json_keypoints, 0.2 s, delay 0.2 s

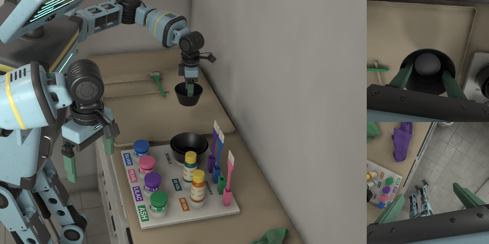R 340 -439 441, 0 0 -100, -42 -91 0, 110. L 457 402 127, 1 1 -100, 23 -97 0, 68. Base. Camera 644 -1296 1194, -10 81 -58, 99 15 4
{"right": {"points": [340.2, -438.4, 561.1, 367.6, -379.6, 441.0, 312.7, -497.5, 441.2]}, "left": {"points": [456.2, 401.4, 247.4, 467.1, 359.1, 127.2, 446.7, 445.1, 127.5]}, "base": [0.0, 0.0, 0.000]}

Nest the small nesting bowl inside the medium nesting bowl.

{"right": {"points": [340.5, -438.6, 560.9, 367.8, -379.8, 440.8, 313.0, -497.6, 441.0]}, "left": {"points": [471.8, 304.8, 262.2, 482.8, 260.6, 142.2, 461.8, 349.5, 142.2]}, "base": [0.0, -0.1, 0.000]}
